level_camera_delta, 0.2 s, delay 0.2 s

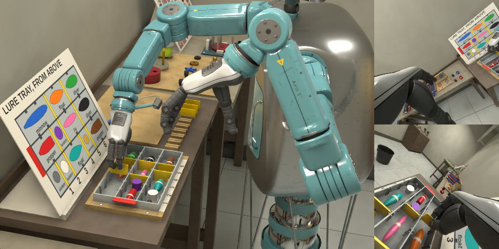R -137 839 1415, -4 100 -8, -21 -8 -97, 0, tips 16 40 123, 21 53 125, 4 53 125. L 50 511 1007, 0 100 0, 100 0 -1, 96, tips 15 12 123, 21 -106 124, 4 -106 125. Base. Camera 900, 2 45 89, 100 -5 0

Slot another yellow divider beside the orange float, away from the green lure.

R500512500t501509497i499494498m500496498 L500500500 B500500500
